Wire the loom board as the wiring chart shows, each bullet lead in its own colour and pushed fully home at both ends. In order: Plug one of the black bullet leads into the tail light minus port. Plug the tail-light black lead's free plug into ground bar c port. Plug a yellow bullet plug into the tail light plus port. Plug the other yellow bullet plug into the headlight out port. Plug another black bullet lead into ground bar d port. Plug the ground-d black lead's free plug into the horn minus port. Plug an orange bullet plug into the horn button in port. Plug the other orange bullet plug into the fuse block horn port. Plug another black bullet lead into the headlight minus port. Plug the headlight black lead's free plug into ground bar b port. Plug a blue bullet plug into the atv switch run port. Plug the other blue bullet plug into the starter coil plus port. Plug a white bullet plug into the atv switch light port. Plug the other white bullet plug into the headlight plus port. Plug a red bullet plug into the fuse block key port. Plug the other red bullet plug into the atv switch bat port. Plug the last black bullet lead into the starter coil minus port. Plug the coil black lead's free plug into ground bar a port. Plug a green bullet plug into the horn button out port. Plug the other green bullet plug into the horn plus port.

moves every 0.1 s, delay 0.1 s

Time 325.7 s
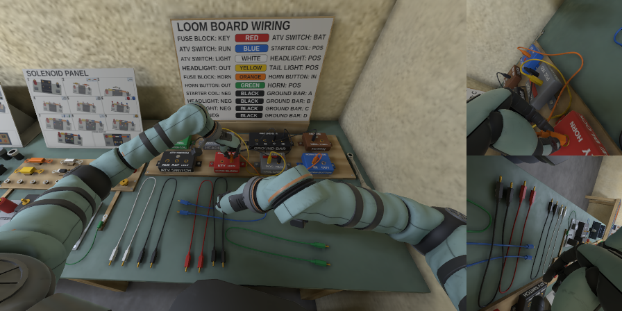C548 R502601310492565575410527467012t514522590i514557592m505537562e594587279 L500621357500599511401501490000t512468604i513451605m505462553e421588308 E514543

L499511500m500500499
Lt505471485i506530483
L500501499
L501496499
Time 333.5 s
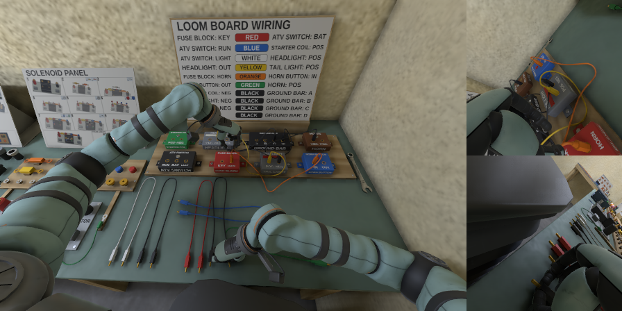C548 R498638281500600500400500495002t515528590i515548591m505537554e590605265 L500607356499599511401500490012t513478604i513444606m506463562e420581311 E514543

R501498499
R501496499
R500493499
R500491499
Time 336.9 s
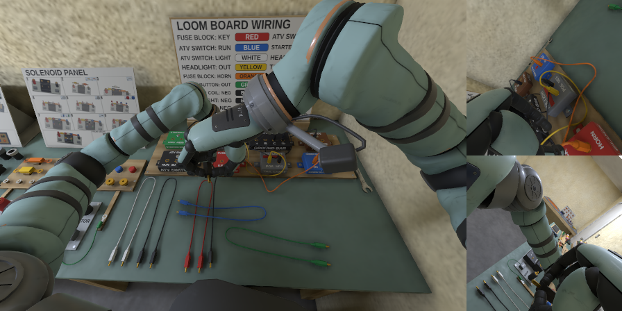C548 R494552290475597499403475494000t514529590i516547591m505538552e588555291 L500607356499599511401500490012t513478604i513444606m506463562e420581311 E514543

R498457505500501505500e494477502
R498459504500501505500e492481502
R499462503500500504500e493482501
R499465503500500504500
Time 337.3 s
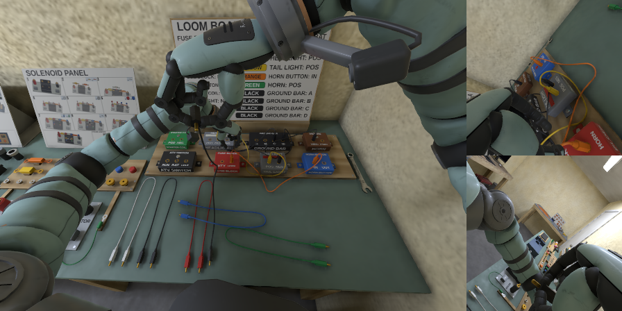C548 R492533293468595498405468495000t514529590i516547591m505538552e584544292 L500607356499599511401500490012t513478604i513444606m506463562e420581311 E514543

R499466503500500504500
R499467502500500504500
R499467502501500504500
R499467502501500504500
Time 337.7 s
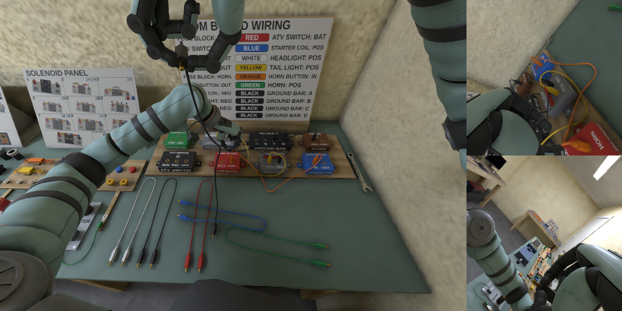C548 R491518295463593498407463495000t514529590i516547591m505538552e582535292 L500607356499599511401500490012t513478604i513444606m506463562e420581311 E514543

R499466501500500504500
R500466501500500504500
R500467501500501504500
R500467500500501504500
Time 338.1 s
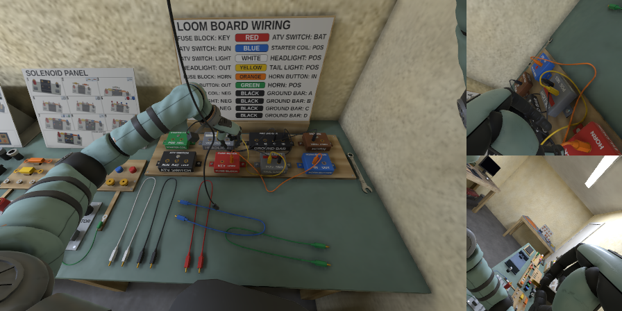C548 R491504296458591498409458495000t514529590i516547591m505538552e578527291 L500607356499599511401500490012t513478604i513444606m506463562e420581311 E514543

R500467500500500503500
R501466500500500503500
R501467499501500504500
R501471499501500504500
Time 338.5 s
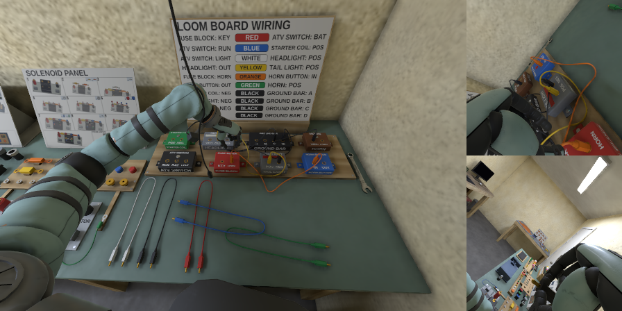C548 R490489297454589497411454495000t514529590i516547591m505538552e574517288 L500607356499599511401500490012t513478604i513444606m506463562e420581311 E514543

R501475498500501503500
R501485498
R501495498500500501500
hold
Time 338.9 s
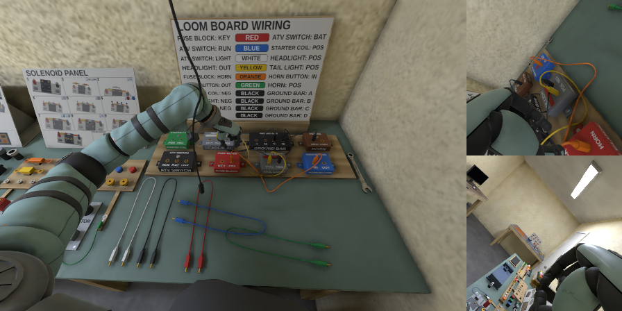C548 R490479297451587498413451496000t514529590i516547591m505538552e571511286 L501607356499599511401500490012t513478604i513444606m506463562e420581311 E514543

hold
hold
hold
hold
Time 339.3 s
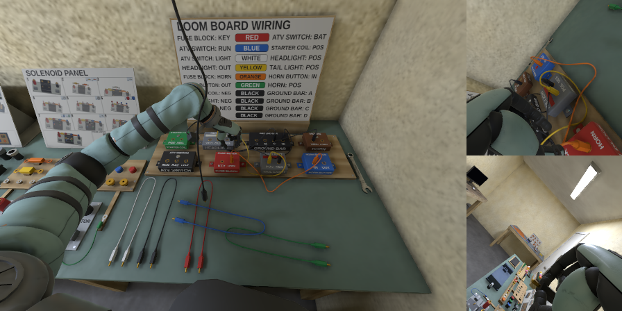C548 R490479297450587498414450495000t514529590i516547591m505538552e571512286 L501607356499599511401500490012t513478604i513444606m506463562e420581311 E514543

R502499497
hold
hold
hold
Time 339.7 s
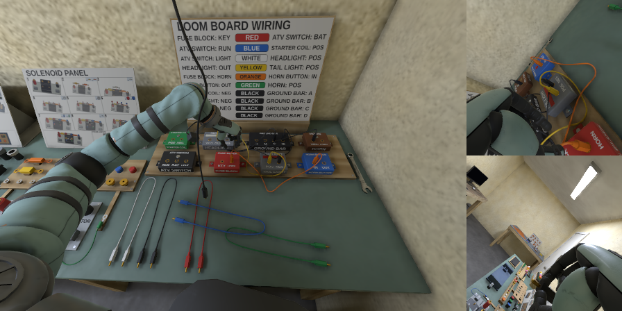C548 R490479297450587498414450495000t514529590i516547591m505538552e572512286 L501607356499599511401500490012t513478604i513444606m506463562e420581311 E514543

hold
hold
hold
hold
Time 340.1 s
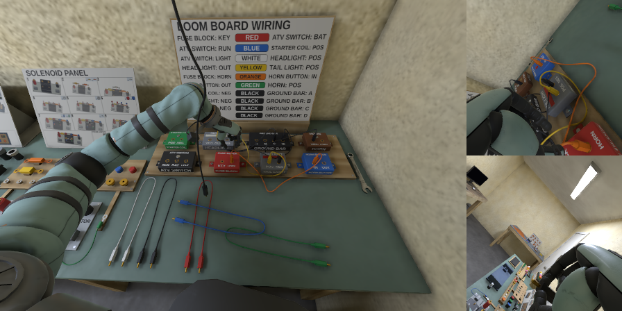C548 R490479297450587498414450495000t514529590i516547591m505538552e572512286 L501607356499599511401500490012t513478604i513444606m506463562e420581311 E514543

hold
hold
hold
Rt505519489
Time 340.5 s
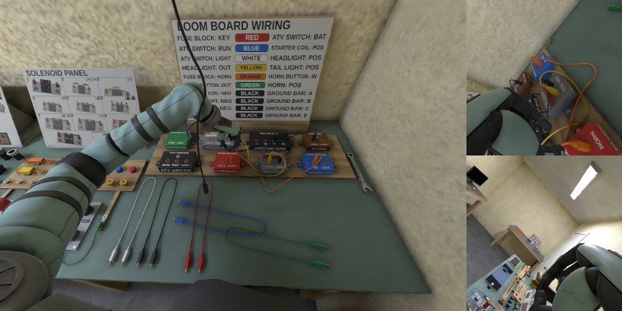C548 R490479297450587498414450495000t514529590i516547591m505538552e572512286 L501607356499599511401500490012t513478604i513444606m506463562e420581311 E514543

hold
hold
hold
hold
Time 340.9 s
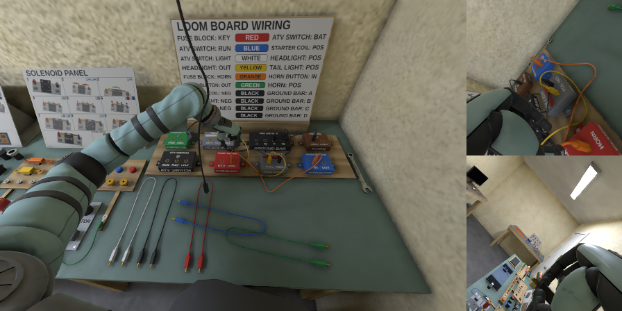C548 R490479297450587498414450495000t516529590i516547591m505538552e572512286 L501607356499599511401500490012t513478604i513444606m506463562e420581311 E514543

hold
hold
hold
hold
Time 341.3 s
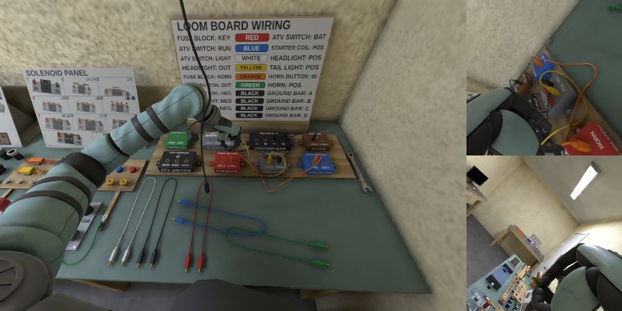C548 R490479297450587498414450495000t517530590i516547591m505538552e572512286 L501607356499599511401500490012t513478604i513444606m506463562e420581311 E514543

hold
hold
hold
hold
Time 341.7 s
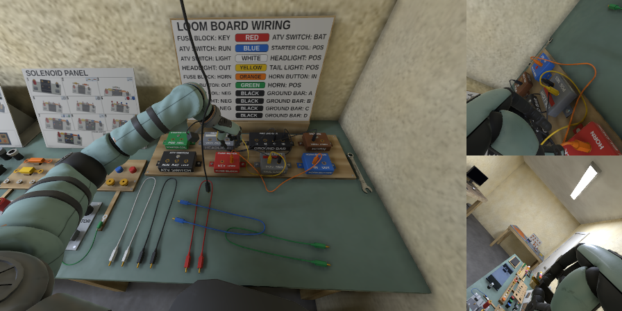C548 R490479297450587498414450495000t517530590i516547591m505538552e572512286 L501607356499599511401500490012t513478604i513444606m506463562e420581311 E514543

hold
hold
Rt501518489i504483488
hold
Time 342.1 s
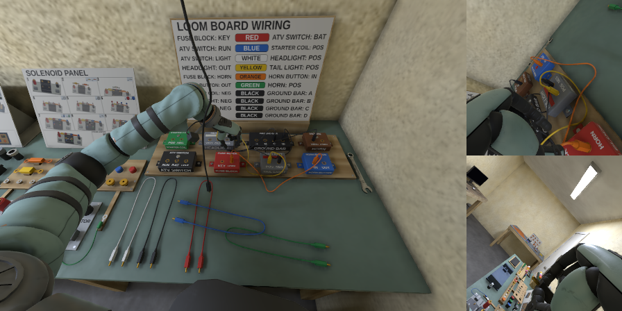C548 R490479297450587498414450495000t517530590i516547591m505538552e572512286 L501607356499599511401500490012t513478604i513444606m506463562e420581311 E514543

hold
hold
hold
R502499500
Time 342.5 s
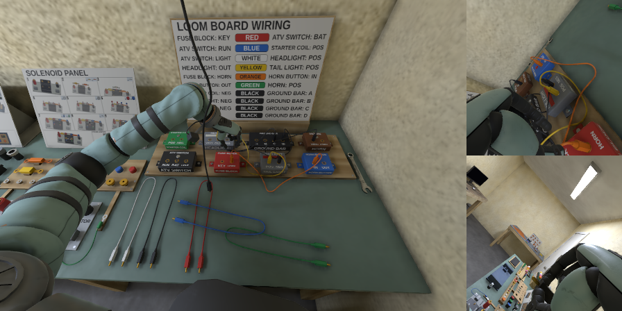C548 R490479297450587498414450495000t517529590i516547591m505538552e572512286 L501607356499599511401500490012t513478604i513444606m506463562e420581311 E514543

R507503506
R512508512
R515510516
R515510516
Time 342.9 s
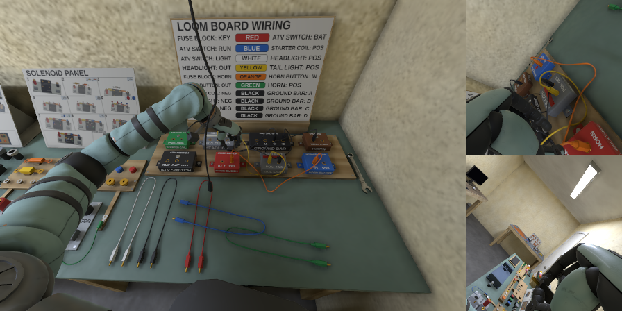C548 R493482300450587498414450495000t517529590i516547591m505538552e573514287 L501607356499599511401500490012t513478604i513444606m506463562e420581311 E514543

R515510516
R514510515
R514510515
R514510516
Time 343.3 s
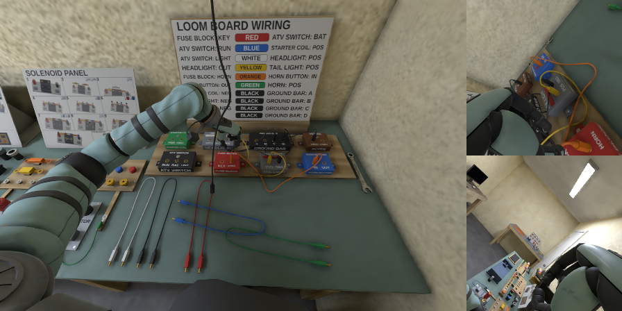C548 R499487308450586498414450495000t517529590i516547591m505538552e576519288 L500607356499599511401500490012t513478604i513444606m506463562e420581311 E514543

R514510516
R515510516
R515509515t500518489
R514509515
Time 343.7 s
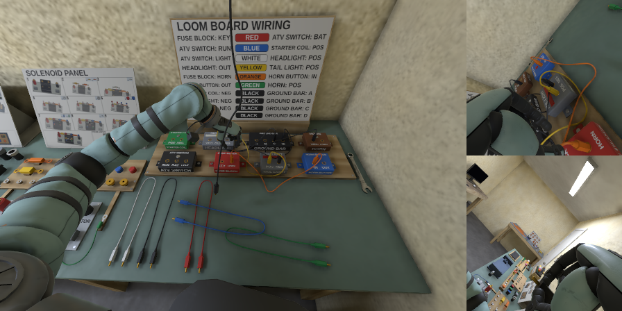C548 R505492316450586498414450495000t517529590i516547591m505538552e578523289 L500607356499599511401500490012t513478604i513444606m506463562e420581311 E514543

R514510515
R513512514502500499500
R510523508507498498500
R506535501512495497500
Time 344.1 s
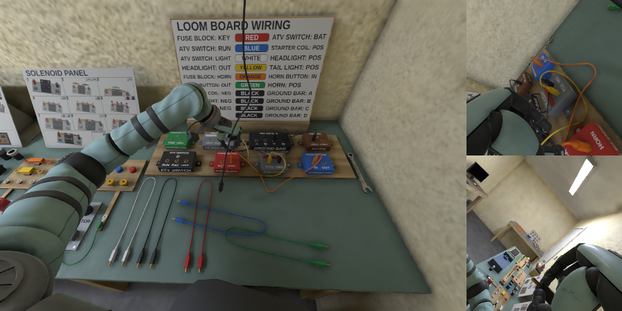C548 R511497323450587498413450495000t516530590i516547591m505538552e580526290 L500607356499599511401500490012t513478604i513444606m506463562e420581311 E514543

R505544498514495496500
R507549498514495496500
R508551499513495497500
R509551499512495497500 L501497499499499500500
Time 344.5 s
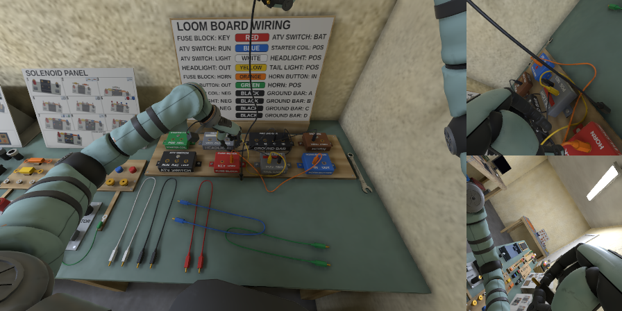C548 R513516324454588512412457479000t516530590i516547591m505538552e585542292 L500607356499599511401500490012t513478604i513444606m506463562e420581311 E514543

R509551499512495497500e506547496 L502490498494497497500
R509551499511495497500 L504484496489496494500
R509551500510496497500 L507482493487495493500
R510550500510496497500 L510482490486495492500
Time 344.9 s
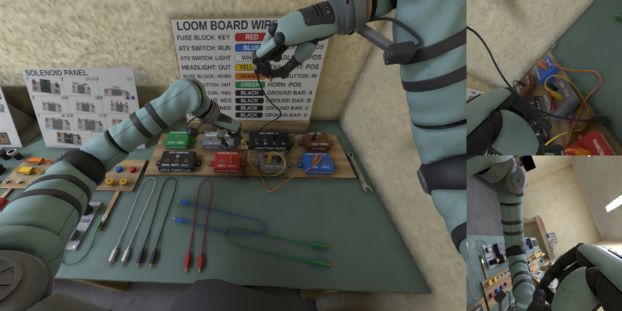C548 R517539325456586525413465466000t516530590i516547591m505538552e589562289 L501603355504600502401504486012t513478604i513444606m506463562e420580311 E514543

R510551499510496497500 L513483486486495492500
R510551499510496497500e500543483 L516484484486495493500
R510551500511496497500e497542481 L518487482486495493500
R510551500511496497500e497540478 L519489481486495492500
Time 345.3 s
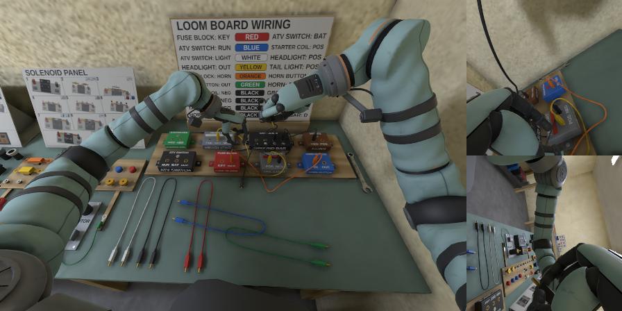C548 R521562326457583536414475456000t516530590i516547591m505538552e591581283 L507596349515597482403511477012t513478604i513444606m506463562e421578313 E514543

R509551500511496497500e496538476 L519491481487495492500
R509551500512495497500e494536475 L519494481487495493500
R509551500513495496500e491535473 L518497481486495493500
R509550500513495496500e488533472 L517500482486495492500
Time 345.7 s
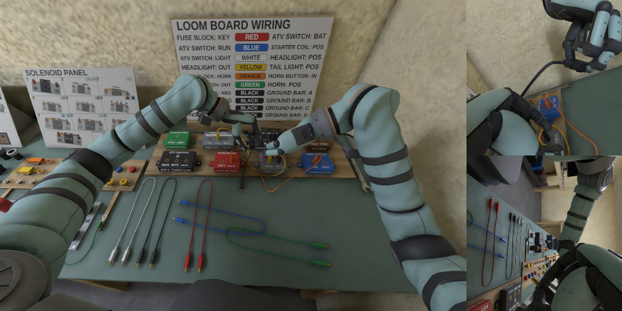C548 R525586327457577548416487447000t516530590i516547591m505538552e589599272 L516593341528589464407515466012t513478604i513444606m506463562e424581312 E514543

R508547499511496497500e487529473 L516505482489495493500
R505541499507498498500e488522477 L514509483492496495500
R502523499504499499500e493512488 L509506489495498497500
R501506499e498503497
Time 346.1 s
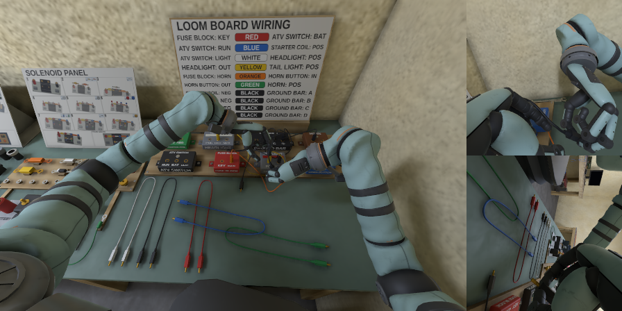C548 R528607328457570557419499441000t516530590i516547591m505538552e584612260 L523595333539579452411518457012t513478604i513444606m506463562e425587310 E514543

R500499499500500499500e500499501
Li499499499
hold
hold
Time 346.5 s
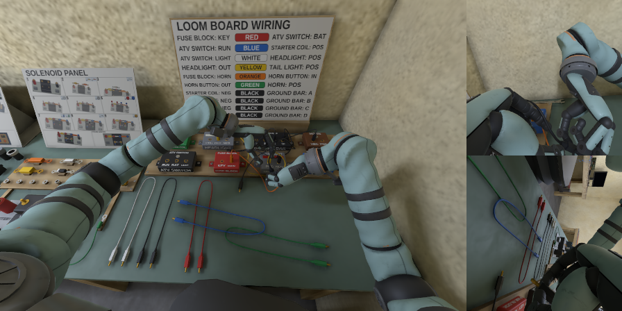C548 R529609328458570558419500441000t515530590i516547591m505538552e583613259 L524596332540577451412518456012t513478604i513444606m506463562e426588309 E514543

L500499498
R500498500 L499499498
L499499499
hold
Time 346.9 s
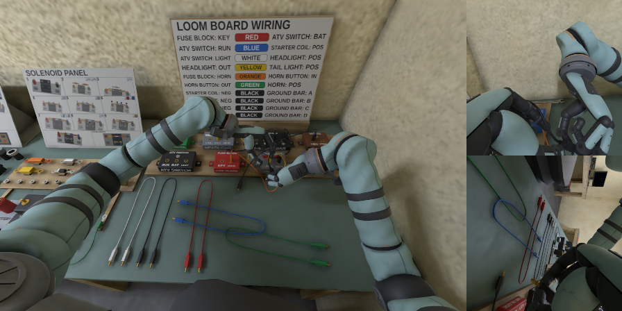C548 R529609328458570558419500441000t515530590i516547591m505538552e583613259 L524596332540577451412518456012t513478604i512443605m506463562e425588309 E514543

hold
hold
hold
hold
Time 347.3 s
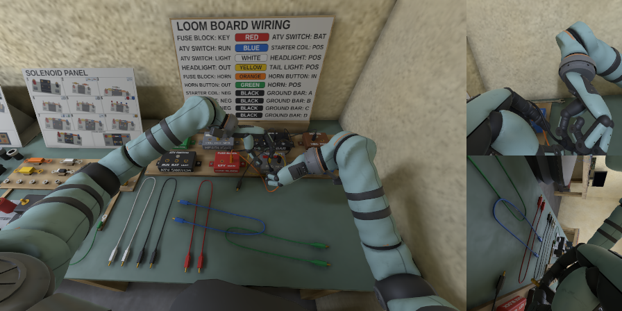C548 R529608328458570558419500441000t515530590i516547591m505538552e583612259 L524596332540577451412518456012t513478604i512443605m506463562e425588309 E514543

hold
hold
hold
hold
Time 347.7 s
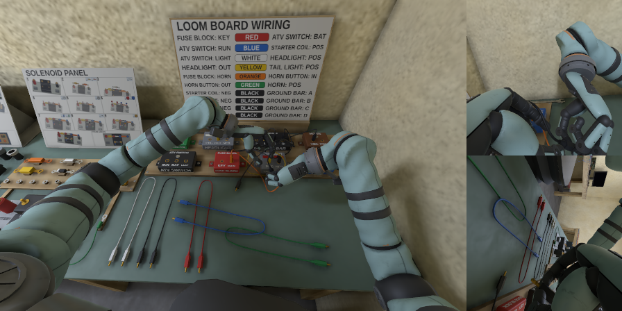C548 R529608328458570558419500441000t515530590i516547591m505538552e583612259 L524596332540577451412518456012t513478604i512443605m506463562e425588309 E514543

L503504496504497504500
L506509493507495506500
L507511492505496504500
L506511492502498502500
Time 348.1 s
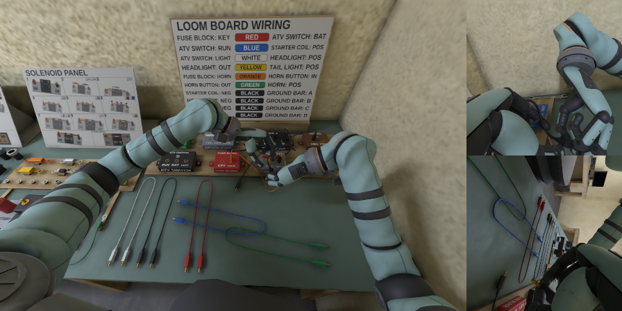C548 R529608328458570558419500441000t515530590i516547591m505538552e583612259 L525598331538582457413516454012t513478604i512443605m506463562e425588309 E514543

L505509494
L504507495i500501501
hold
hold
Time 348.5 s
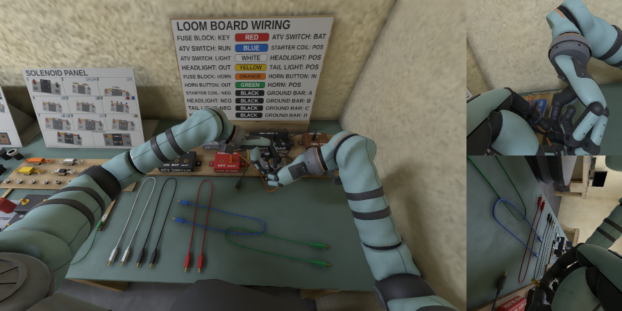C548 R529608328458570558419500441000t515530590i516547591m505538552e583612259 L527603329537583459413515452012t513478604i512443605m506463562e426590308 E514543

L500499498
hold
hold
Li501500499
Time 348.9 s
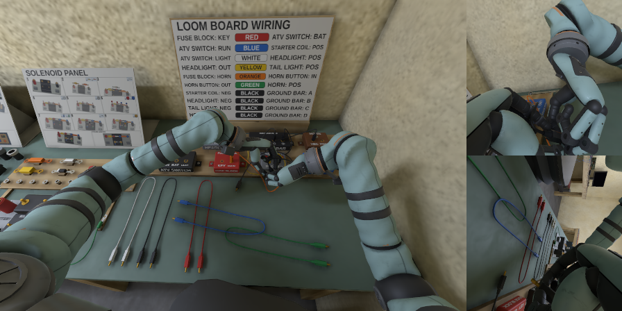C548 R529608328458570558419500441000t515530590i516547591m505538552e583612259 L527603329537583459413515453012t513478604i512443606m506463562e426591308 E514543

hold
hold
hold
hold
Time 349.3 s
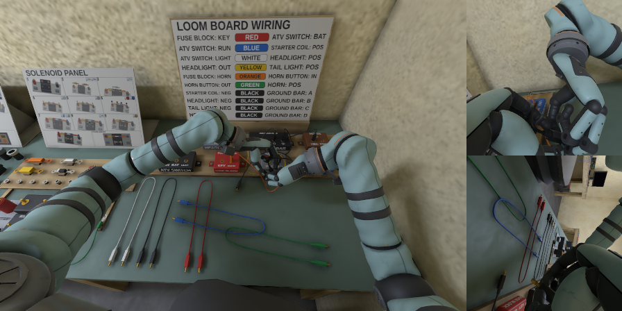C548 R529608328458570558419500441000t515530590i516547591m505538552e583612259 L527603329537583459413515453012t513478604i513444605m506463562e426591308 E514543

hold
hold
hold
hold
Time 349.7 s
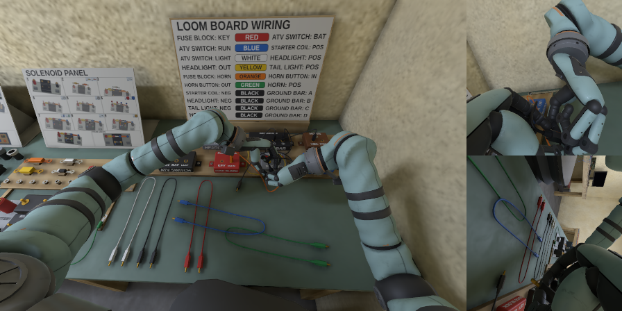C548 R529608328458570558419500441000t515530590i516547591m505538552e583612259 L527603329537583459413515453012t513478604i513443605m506463562e426591308 E514543

hold
hold
hold
hold
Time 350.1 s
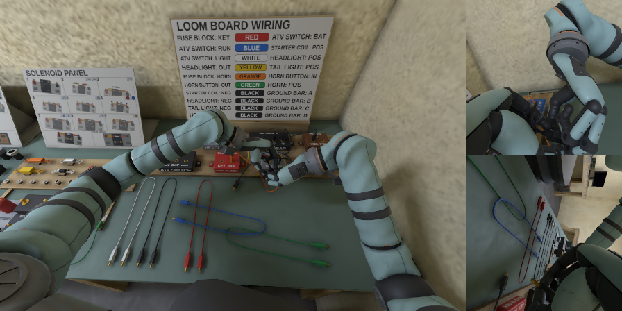C548 R529608328458570558419500441000t515530590i516547591m505538552e583612259 L527603329537583459413515453012t513478604i513443605m506463562e426591308 E514543

hold
Lt500496500i499502500
L501498499i499503500
Lt500496500
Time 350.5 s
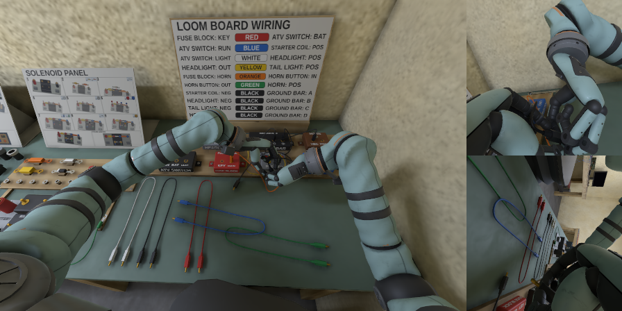C548 R529608328458570558419500441000t515530590i516547591m505538552e583612259 L527603329537583459413515453012t513477604i513444605m506463562e426591308 E514543

Lt500496500i500503500
Lt500496500i500504500
Rt500518489i504482487 Lt500496500
Lt500496500i500504500
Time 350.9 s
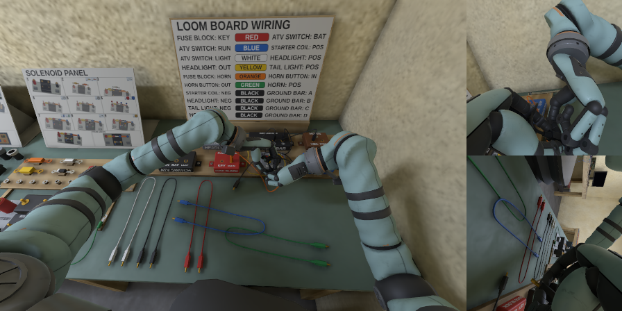C548 R529608328458570558419500441000t515530590i516547591m505538552e583612259 L528603329537583458413515453005t513472604i513447605m506463562e426591308 E514543

Lt500496500i501504500
Lt500501500i501504500
Lt500496499
Lt501490497i501508498m500500498
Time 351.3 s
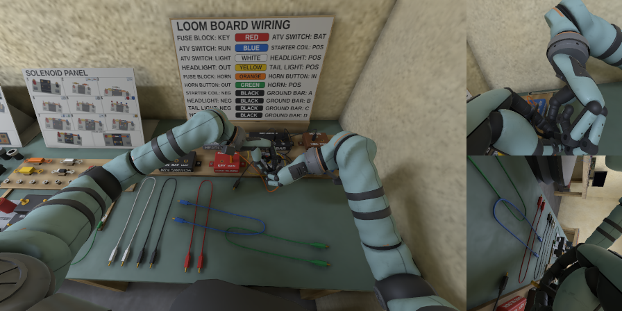C548 R529608328458570558419500441000t513530590i516547591m505538552e583612259 L528603329537583459413515453002t513472605i513450605m506463562e426591308 E514543

Lt501484495i502511495m500500497
Li502512495
Lm500500497
Lm500500497
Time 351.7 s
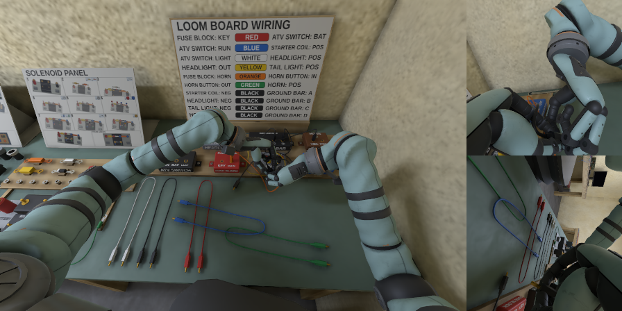C548 R529608328458570558419500441000t512530590i516547591m505538552e583612259 L528603329537583459413515453001t513471605i514452605m506463560e426591308 E514543

Rt504518489
Lm500500497
hold
hold
Lm500500498
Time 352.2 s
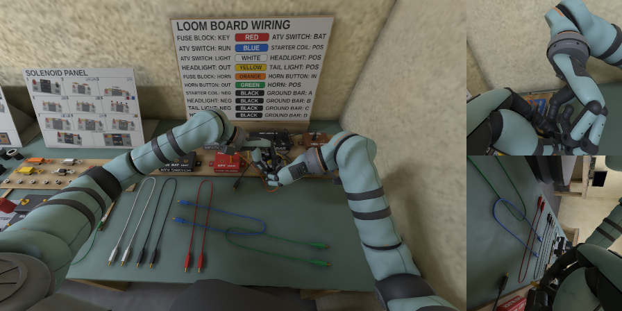C548 R529608328458570558419500441000t513530590i516547591m505538552e583612259 L528603329537583459413515452001t513471605i514452605m506463556e426591308 E514543

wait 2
Rt502511494i502489493 Lm500499498
Rt500502499i500498499
Rt500499500i500501500
Rt500499500
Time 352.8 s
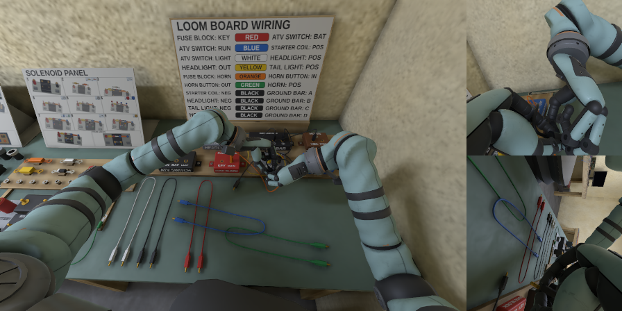C548 R529608328458570558419500441002t513528591i516547591m505538552e583612259 L528603329537583459413515452001t513471605i514452605m506462553e426591308 E514543

Rt500499500i500501500
Rt500498499i500502499
Rt500493501i499508500m500499503
Rt501492501i499509500m500500505
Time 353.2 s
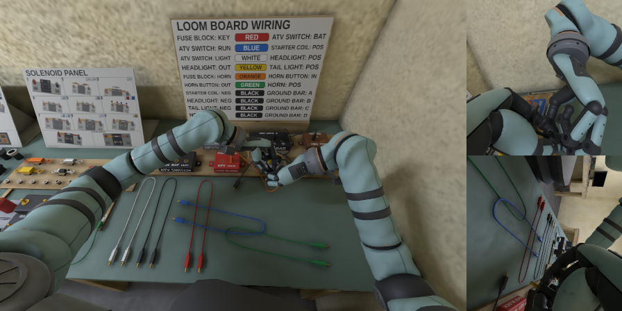C548 R529608328458570558419500441005t513526590i516550591m505538552e583612259 L528603329537583459413515453001t512470605i514452605m506462553e426591308 E514543

Rt502496500i499507500m500500505
Rt501500499i499502500m500500505
Rt501502499m500500505
Rm500499504
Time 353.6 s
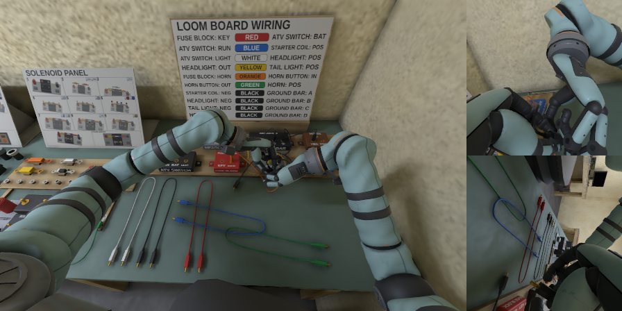C548 R529608328458570558419500441014t514521591i514557591m505537558e583612259 L528603329537583459413515453001t512470605i514452605m506462553e426591308 E514543

hold
hold
R501498496m500500501 L499495501501500501500
R504498491 L495488506503500502500
R507497485 L491483513506500504500
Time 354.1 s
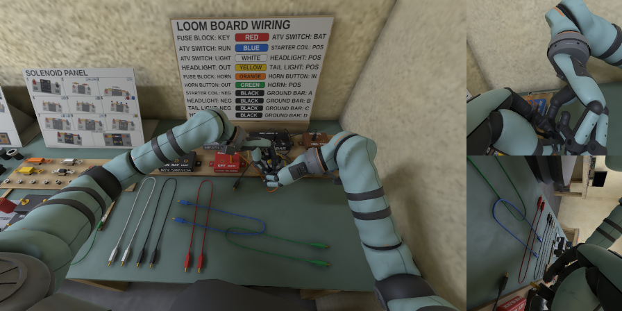C548 R529608327458570558419500441012t514522590i514557591m505536562e584613259 L528603329537583459413515453001t512470605i514452605m506462553e426590309 E514543

R510495478 L486481523510500508500
R509493471 L481482532512500510500
R506490464e514506480 L478486537512500510500
R503487460e513505480 L477492540512499510500
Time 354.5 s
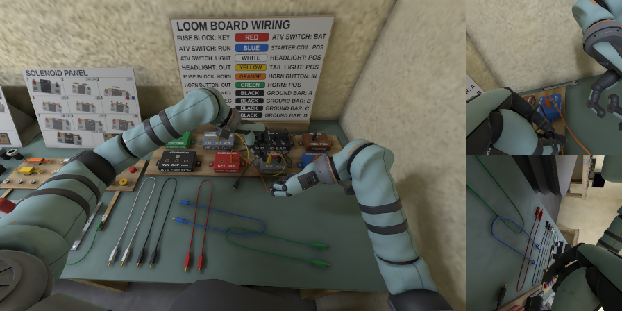C548 R532607319458570558419500441012t514522590i514557591m505536562e589614253 L521596340528591470412512454001t512470605i514452605m506462553e425580313 E514543

R499485460e513503483 L476497541511499509500
R496487466 L476500541511500509500
R497492481 L477504540511500509500
L478509540511499509500
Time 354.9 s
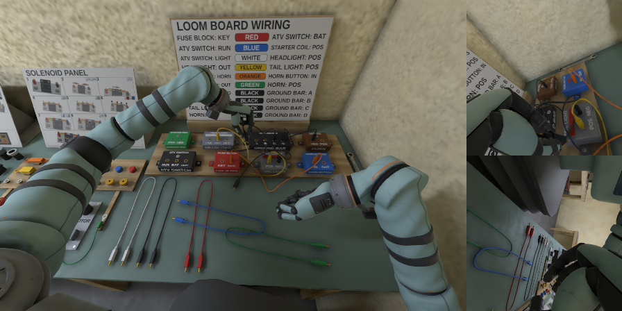C548 R532601302458570558419501441012t514522590i514557591m505536562e595616245 L510595359515598486411507456001t512470605i514452605m506462553e425573316 E514543

L479514539512499509500
L480520536512500509500
L483527531511500508500
L486530524508499506500
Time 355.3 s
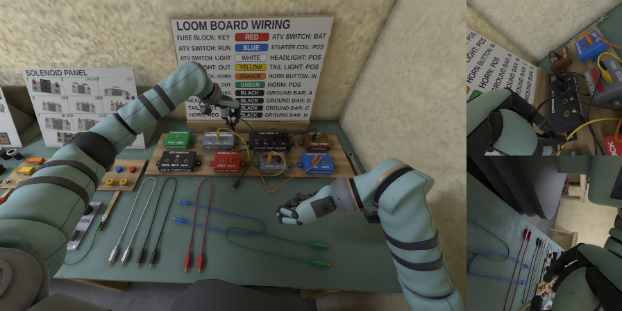C548 R532601301458570558419500441012t514522590i514557591m505536562e595616245 L500601377502600502410502456001t512470605i514452605m506462553e427573317 E514543

L492529514
L497524506502500501500
L499512501
L500502499
